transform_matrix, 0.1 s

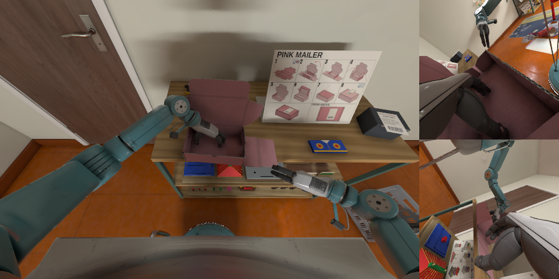R 344 -259 796, 57 29 -77, 20 85 48, 50, tips 15 15 124, 21 80 126, 4 79 125. L 490 3 776, 1 -2 -100, 10 100 -2, 85, tips 15 4 124, 21 -93 126, 4 -97 125. Base. Head 0 56. Camera 158 0 1300, 56 0 -83, 0 -100 0
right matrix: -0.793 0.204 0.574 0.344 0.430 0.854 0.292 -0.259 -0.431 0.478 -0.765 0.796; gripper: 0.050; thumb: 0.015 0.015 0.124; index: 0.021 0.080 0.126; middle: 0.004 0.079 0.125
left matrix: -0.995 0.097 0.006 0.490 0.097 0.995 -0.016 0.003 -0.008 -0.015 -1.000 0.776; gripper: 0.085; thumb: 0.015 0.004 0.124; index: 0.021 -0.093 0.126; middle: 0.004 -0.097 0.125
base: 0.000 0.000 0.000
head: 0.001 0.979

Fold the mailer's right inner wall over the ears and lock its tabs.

right matrix: -0.694 0.192 0.694 0.334 0.499 0.823 0.272 -0.259 -0.518 0.535 -0.667 0.769; index: 0.021 0.079 0.126; middle: 0.004 0.080 0.125
left matrix: -0.995 0.098 0.000 0.489 0.098 0.995 -0.002 0.005 0.000 -0.002 -1.000 0.764; gripper: 0.070; thumb: 0.015 0.000 0.125; index: 0.021 -0.094 0.126; middle: 0.004 -0.096 0.125
head: 0.002 0.977
